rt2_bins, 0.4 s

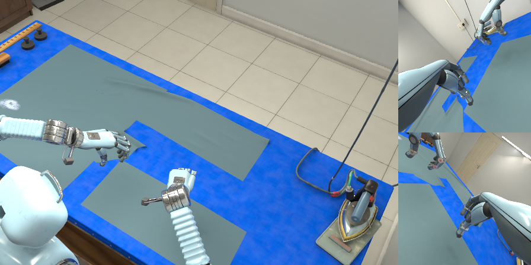R 520 -194 183, -1 -2 -100, 88 47 -2, 48, tips 16 54 128, 25 119 127, 6 120 127, -11 121 122, -27 124 106. L 507 61 191, 1 -1 -100, -83 56 -1, 49, tips 16 -54 128, 25 -119 127, 6 -120 127, -11 -121 122, -28 -124 106. Camera -272 -700 1478, 60 33 -73, 53 -84 5

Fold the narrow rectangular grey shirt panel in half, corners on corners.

0 151 199 108 127 131 166 146 128 128 128 128 128 128 128 129 128 128 128 128 128 128 128 104 136 98 128 127 84 148 128 127 128 128 127 128 128 127 128 128 128 128 128 128 128
